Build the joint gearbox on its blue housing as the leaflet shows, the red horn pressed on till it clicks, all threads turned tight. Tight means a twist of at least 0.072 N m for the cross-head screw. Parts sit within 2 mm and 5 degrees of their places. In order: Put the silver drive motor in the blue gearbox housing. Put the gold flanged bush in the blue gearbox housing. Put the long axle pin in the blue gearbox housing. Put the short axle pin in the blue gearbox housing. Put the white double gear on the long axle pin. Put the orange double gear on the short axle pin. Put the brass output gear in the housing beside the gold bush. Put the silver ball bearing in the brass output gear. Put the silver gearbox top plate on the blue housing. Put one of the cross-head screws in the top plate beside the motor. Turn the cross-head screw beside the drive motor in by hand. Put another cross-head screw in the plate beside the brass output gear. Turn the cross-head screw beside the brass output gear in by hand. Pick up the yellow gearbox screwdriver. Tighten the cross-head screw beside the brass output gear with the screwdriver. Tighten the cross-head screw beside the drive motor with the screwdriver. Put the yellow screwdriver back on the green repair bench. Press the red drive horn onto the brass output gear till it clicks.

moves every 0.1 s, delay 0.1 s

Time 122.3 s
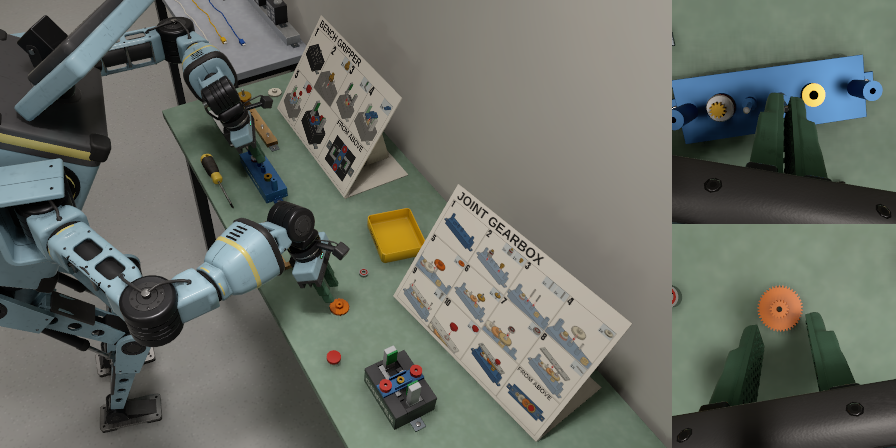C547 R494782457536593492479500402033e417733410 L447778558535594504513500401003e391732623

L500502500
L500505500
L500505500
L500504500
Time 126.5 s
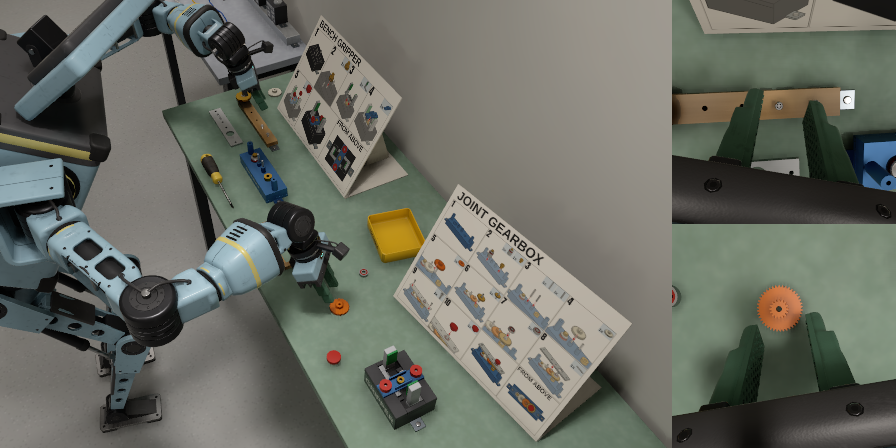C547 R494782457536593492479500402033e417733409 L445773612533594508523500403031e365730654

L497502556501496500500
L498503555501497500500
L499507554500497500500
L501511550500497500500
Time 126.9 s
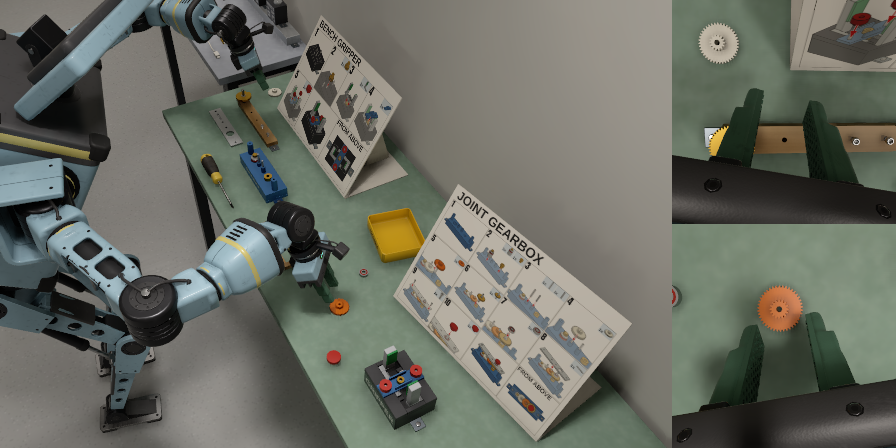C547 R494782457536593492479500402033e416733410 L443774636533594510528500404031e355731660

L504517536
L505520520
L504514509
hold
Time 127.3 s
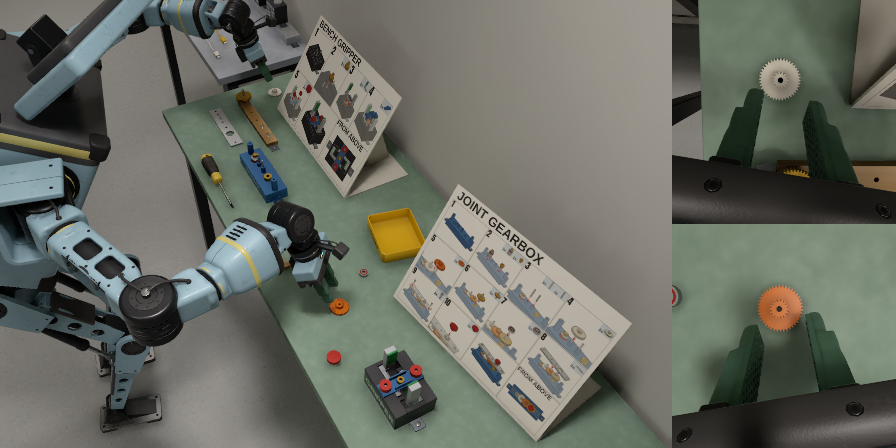C547 R494782457536593492479500402033e416733410 L445781652533594510530500405031e351734662

hold
hold
hold
L503510500
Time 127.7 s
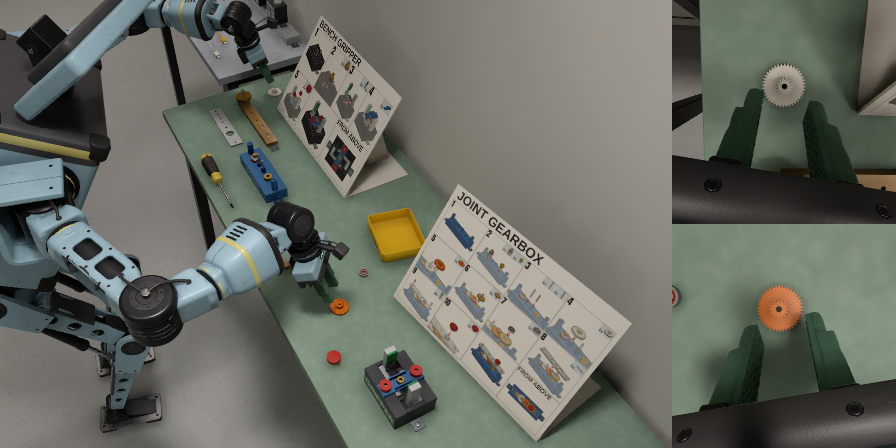C547 R494782457536593492479500402033e416733410 L445782653533594510530500405031e352735661

L507519501
L508522501
L506518501e507503497
L505516502
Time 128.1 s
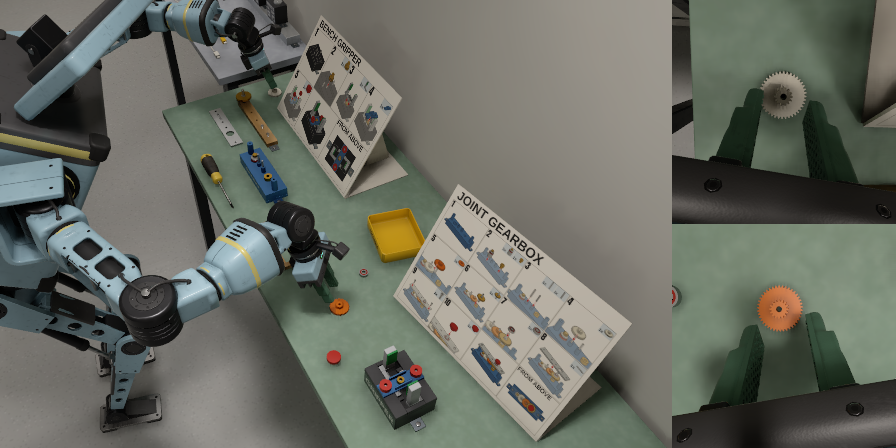C547 R494782457536593492479500402033e416733410 L447788653533594510530500405031e354737660

L505513502
L503509501
L501503500
hold
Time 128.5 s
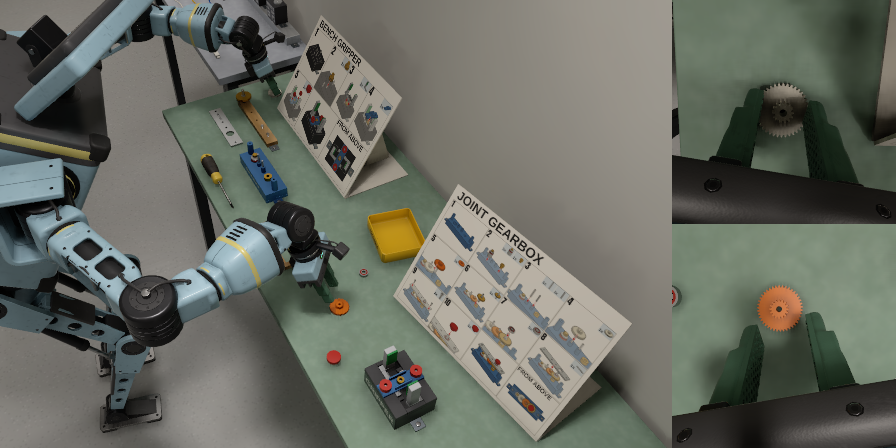C547 R494782457536593492479500402033e416733410 L449794654533594510530500405031e355739659

hold
L500500500500500500468
hold
hold
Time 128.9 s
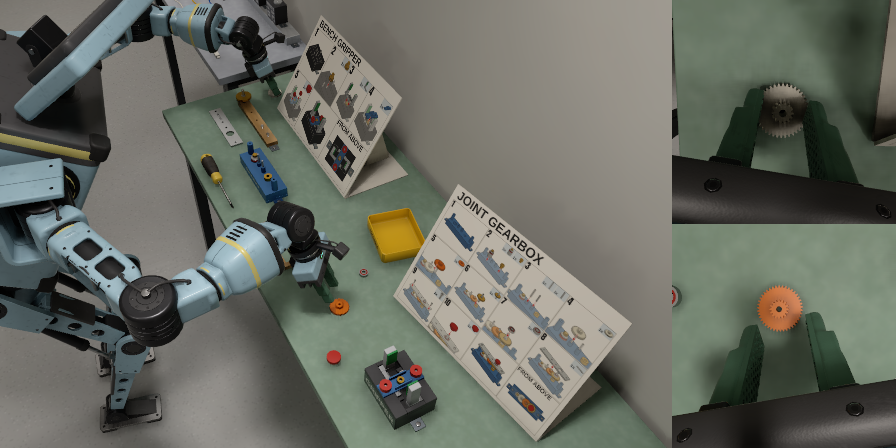C547 R494782457536593492479500402033e416733409 L449794653533594510530500405029e355739659

hold
L500498500
L500487500
L500473498
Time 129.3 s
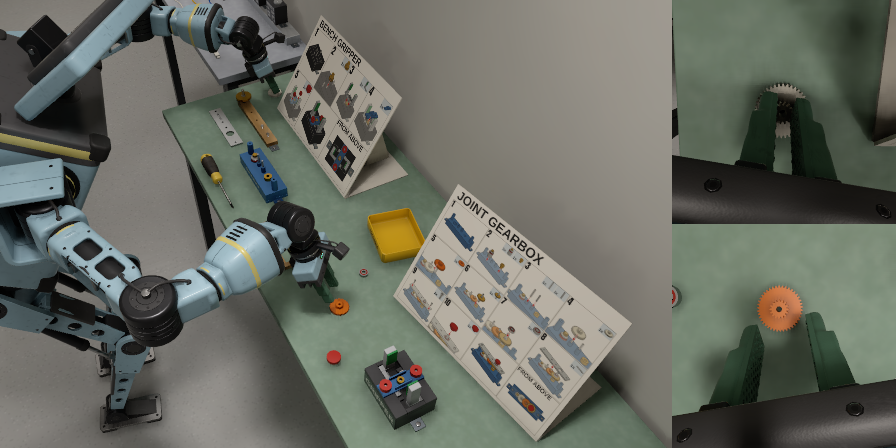C547 R494782457536593492479500402033e416733409 L449793653533594510530500405012e355739659

L500462490500502500500
L499459480500504501500
L499466466500507501500
L499477455500510500500
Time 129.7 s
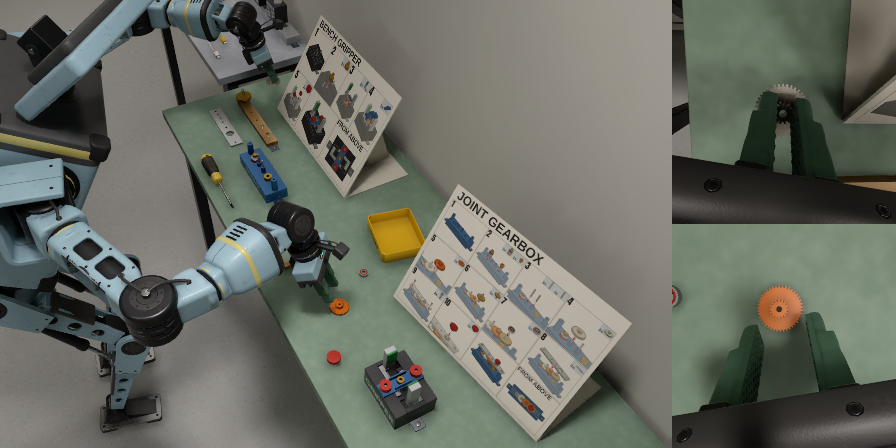C547 R494782457536593492479500402033e416733410 L449779649533594510528500404012e356733660

L498488449500512500500
L498495447499512500500e512496493
L498498446499512501500e513496492
L498498446500512501500
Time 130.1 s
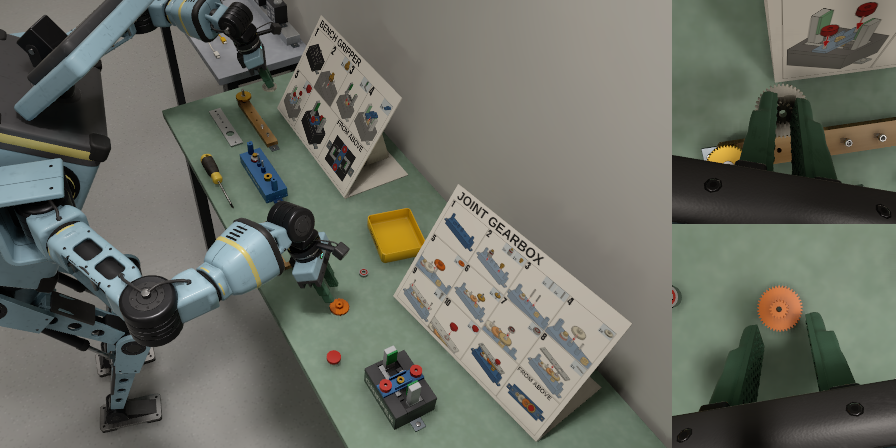C547 R494782457536593492479500402033e416733410 L448773628534594504512500401012e360731657

L498498447500512500500
L498498446499512500500
L497499446499513500500
L497498446500513500500
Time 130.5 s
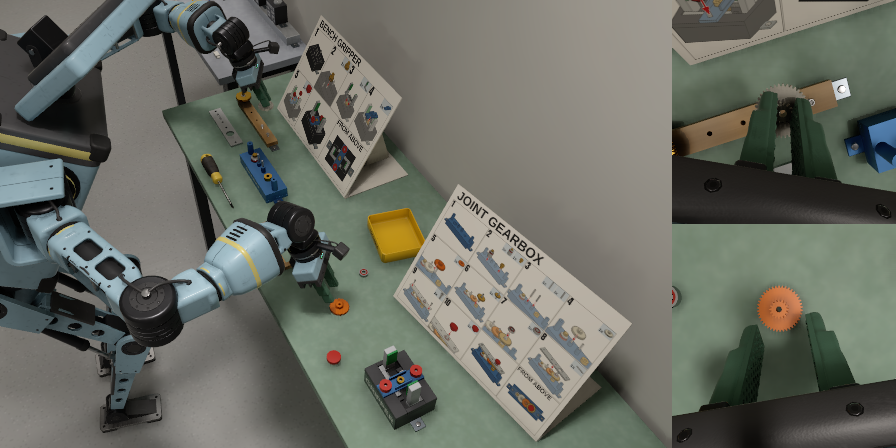C547 R494782457536593492479500402033e417733410 L447772605534594498494500400012e368731652

L498498447500512500500e522496480
L498498446499512500500
L497500446499512500500
L497502450500511500500
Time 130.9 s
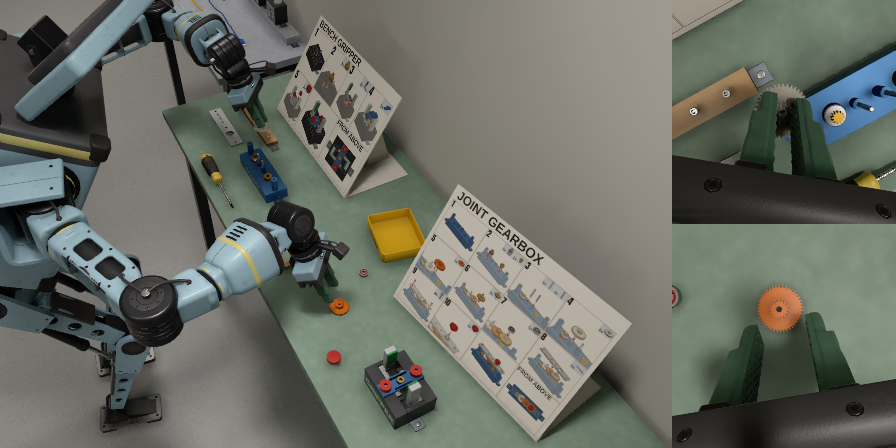C547 R494782457536593492479500402033e417733410 L446771582533594491475500403012e377730643

L498506461500509500500
L499510474499506500500
L499508487499503500500
hold
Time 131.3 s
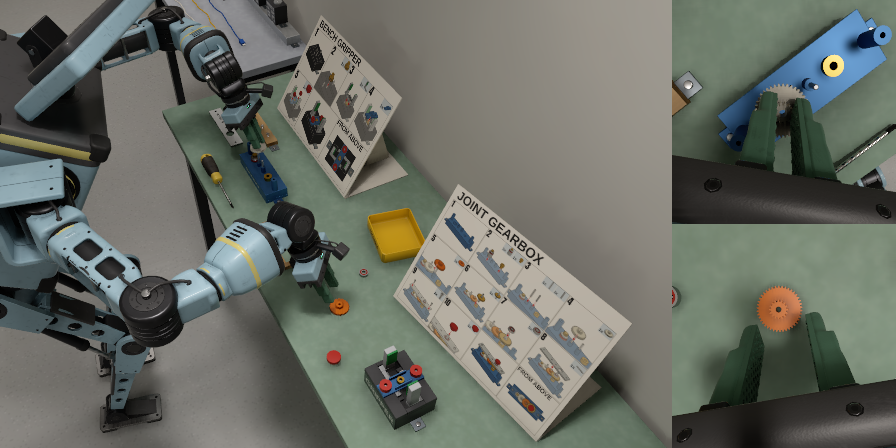C547 R494782457536593492479500402033e417733409 L445773565531594487463499407012e384731635

hold
hold
L500503500
L499505500
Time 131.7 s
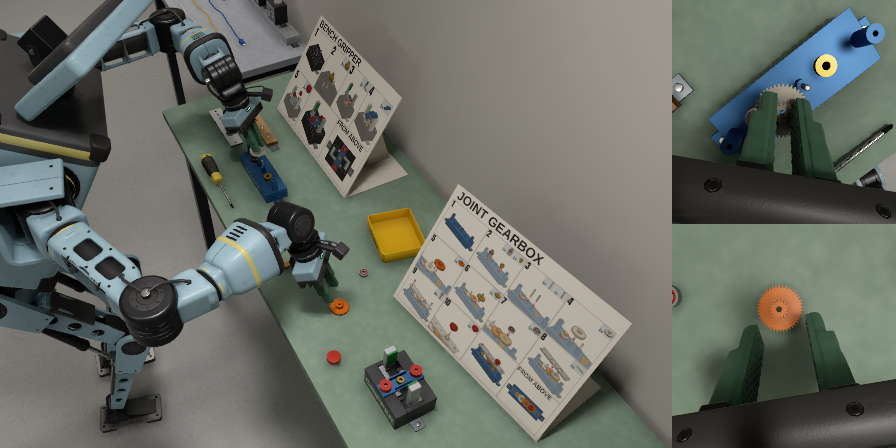C547 R494782457536593492479500402033e417733409 L445774564531594486462499408012e385732634

L499505500
L500503501
L500504501
L500504500
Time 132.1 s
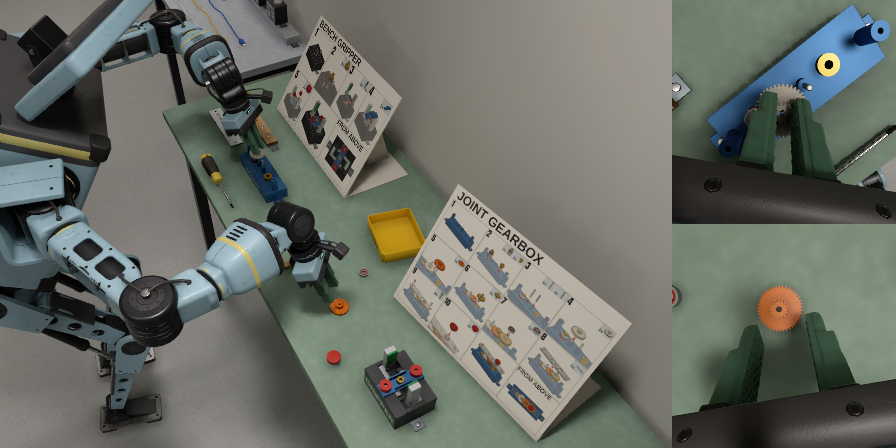C547 R494782457536593492479500402033e417733409 L445776564531594486462499408012e385733635

hold
hold
hold
L500504500
L500508500
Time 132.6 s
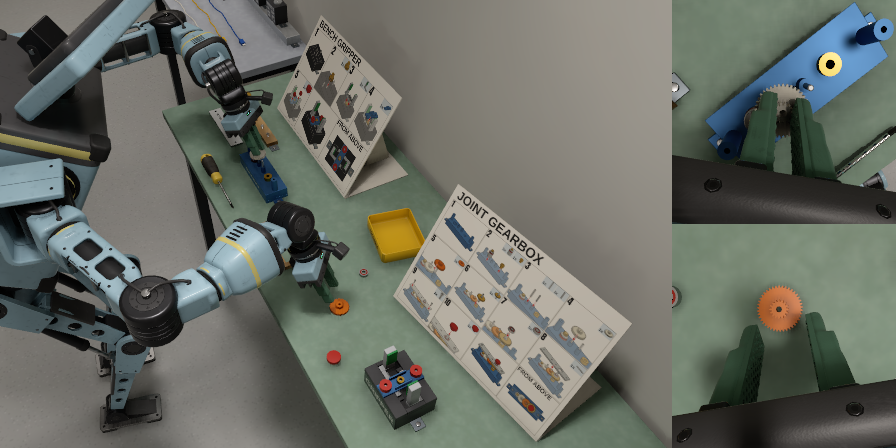C547 R494782457536593492479500402033e416733409 L445777564531594486462499408012e384733635

L500511500
L500510500
L500510500
L500510501
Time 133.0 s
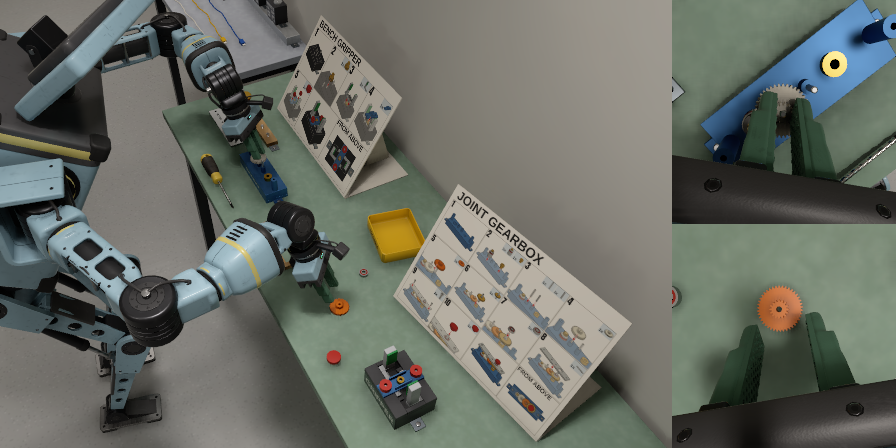C547 R494782457536593492479500402033e417733409 L445781564531594486462499408012e384735635

hold
L500502500500500500510
hold
hold
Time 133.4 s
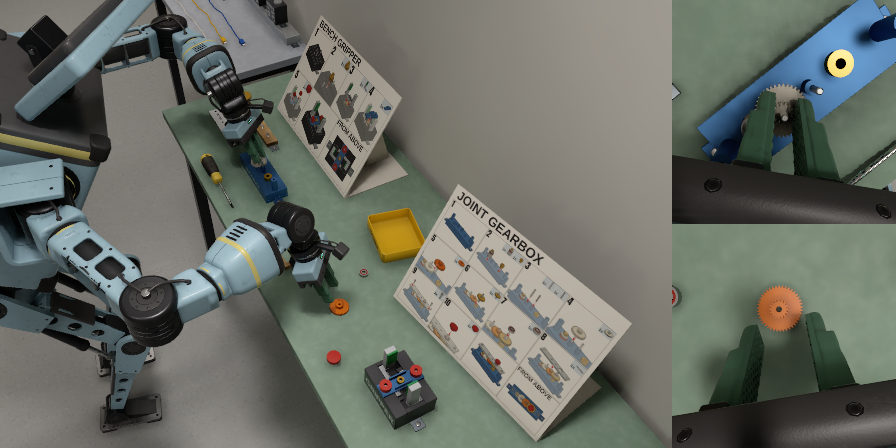C547 R494782457536593492479500402033e416733409 L445783564531594486462499408021e384737635

hold
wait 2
R505509501 L500487500
R510517502 L499475502500499500503
R510520501 L496472515500495500500e494482509
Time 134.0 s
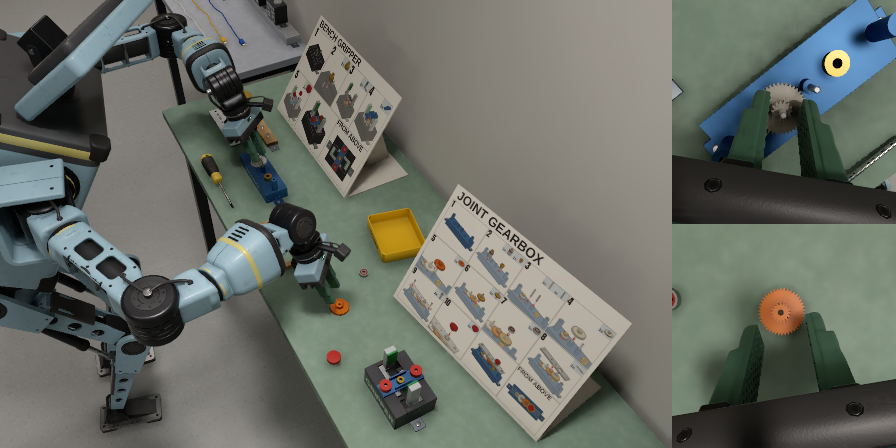C547 R495784457536593492479500402033e417733410 L445780564531594486462499408023e384736635

R508517500 L491477530500490500500e486484518
R506515500 L487485543501485500500e478490526
R505513499 L484492551500482500500e471495531
R503508499 L483497555500481500500
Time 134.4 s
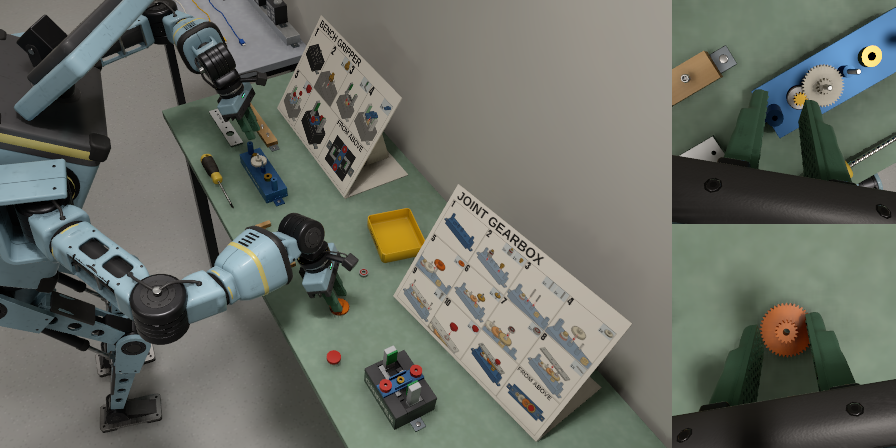C547 R498792457536593492479500402033e419736413 L441771578533594492478500402025e379730642

L483498555500481500500
L483499555500480500500
R500500500 L482499556501480500500
L482499556501481500500e463497522
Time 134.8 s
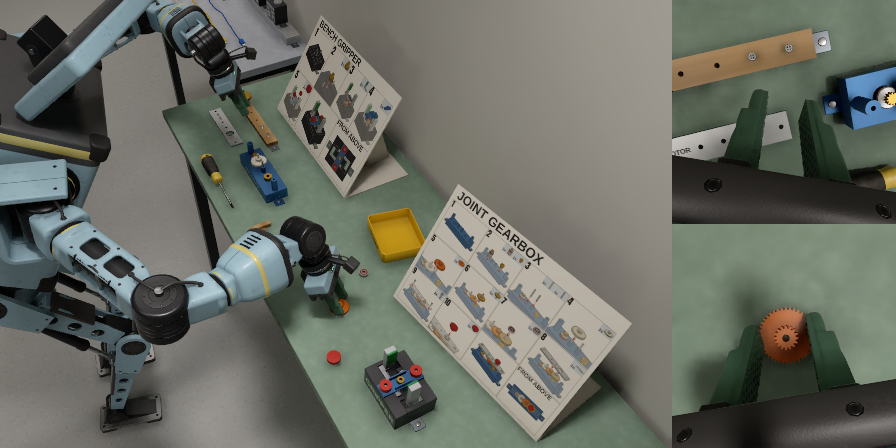C547 R499793457536593492479500402033e419737413 L433771602535594502508499400025e364730655

L482499555500481501500
L483499554500481501500
L485501552501481500500
L489507542501485500500
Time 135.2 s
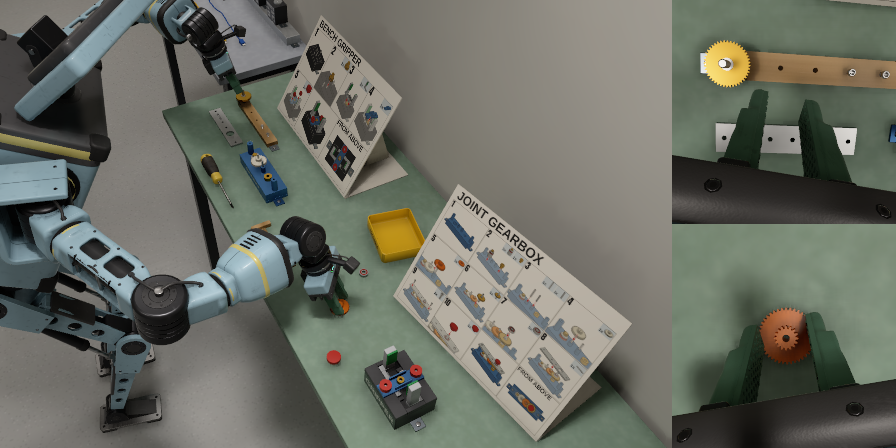C547 R499793457536593492479500402033e419737413 L426770625532594512535500406025e348729663

L494511529500490500500
L498508515
hold
hold
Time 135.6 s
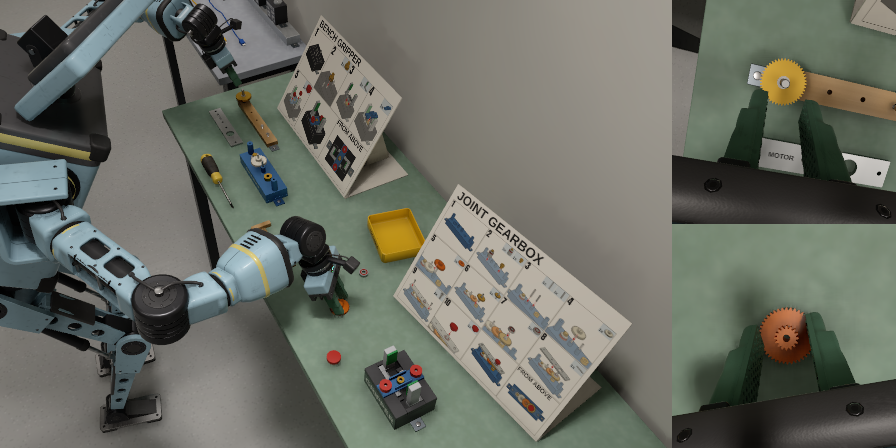C547 R499793457536593492479500402033e419737413 L423773636531594516547499412025e340731666

hold
hold
R500500500500500500467
hold
hold
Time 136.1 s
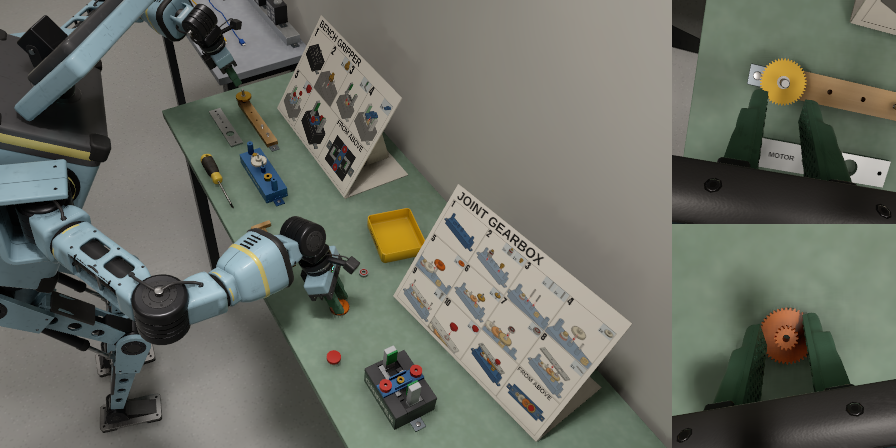C547 R499793457536593492479500402022e419737413 L423773636531594516547500411025e340731666

hold
R499498501
R496486502
R491472504
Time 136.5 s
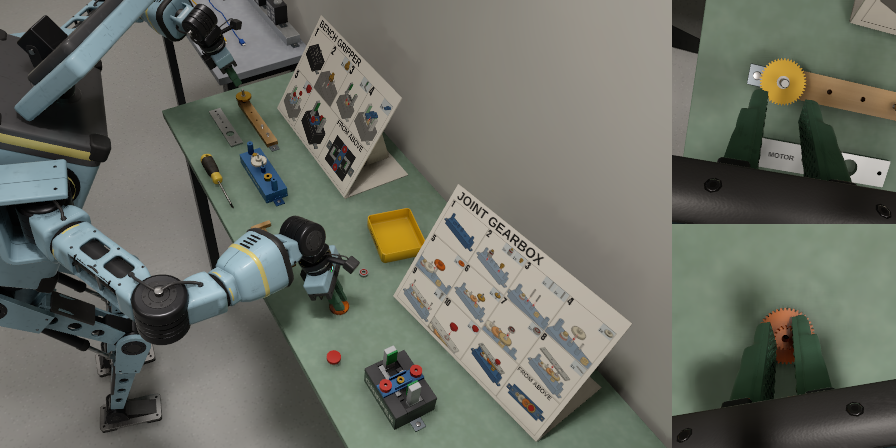C547 R499792457536593492479500402014e419737413 L423773636531594516547500411025e340731666

R484463512500498500500e496486495
R478460523500496500500e499484498
R475468535500494500500e503488503
R474480545500492501500e509494511
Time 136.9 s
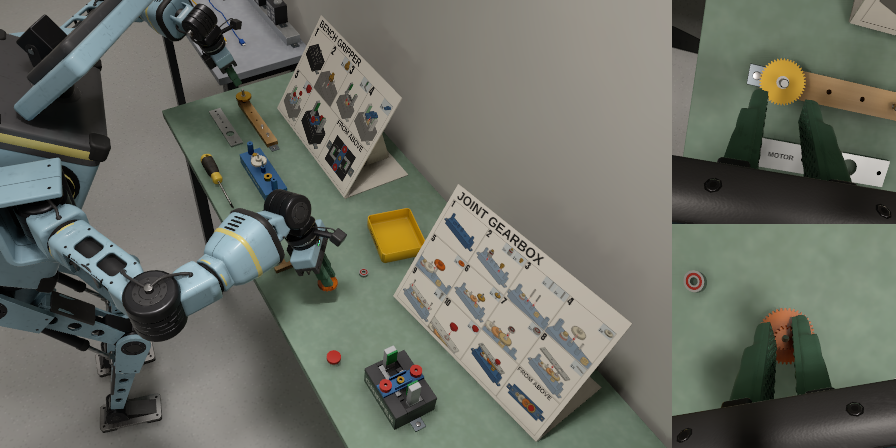C547 R491776464537593494483500401014e418731411 L423774636531594516547500411025e340731666

R476488551500490501500e514495518
R478495553500490501500e515496520
R478499554501489500500
R478498554501489500500
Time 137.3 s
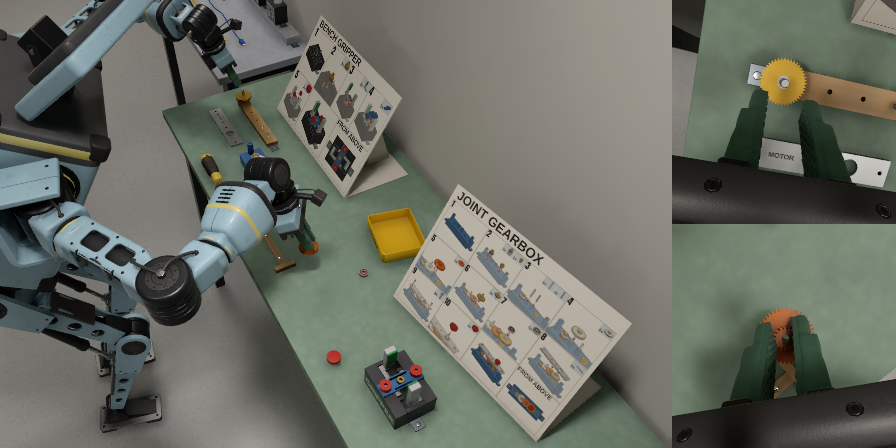C547 R480772486537593499498500400014e423729418 L423773636531594516547500411025e340731666

R478499554500489500500
R478498554500490500500
R478498554501490501500e516495536
R478498553501490501500
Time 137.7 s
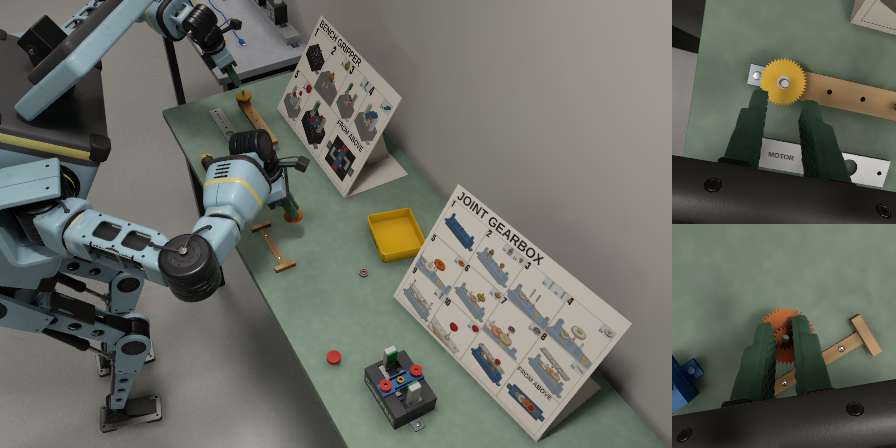C547 R471771509537593505513500401014e430729430 L423773636531594516547500411025e340731666

R478498553501489500500
R477498554500489500500
R478498554500489500500
R478498554501489500500e507497545
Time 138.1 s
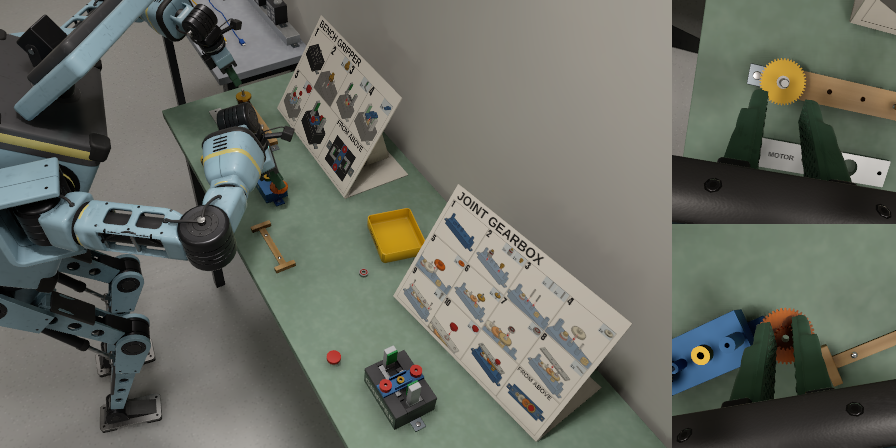C547 R461770532535593511529501404014e436728447 L423773636531594516547500411025e340731666

R478499553501490500500e504495545
R478501550501490500500
R483505540501492499500
R488511528500494500500
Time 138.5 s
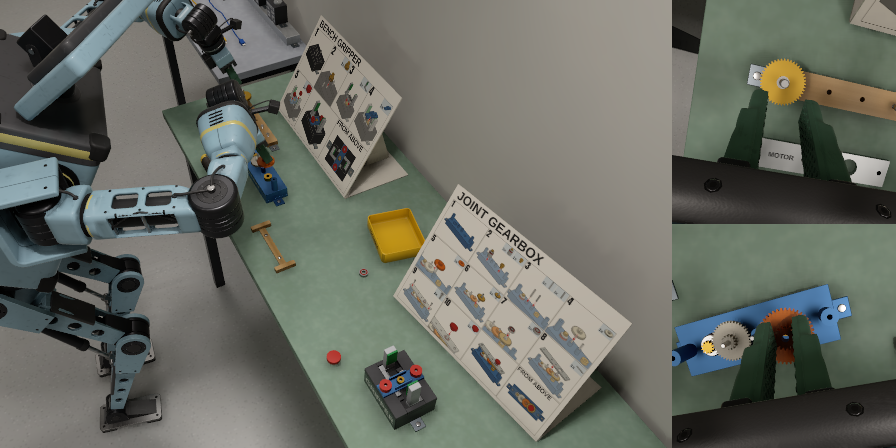C547 R451771554533593517543502410014e438726466 L423773636531594516547500411025e340731666

R494507514500497500500
R498503504
hold
hold
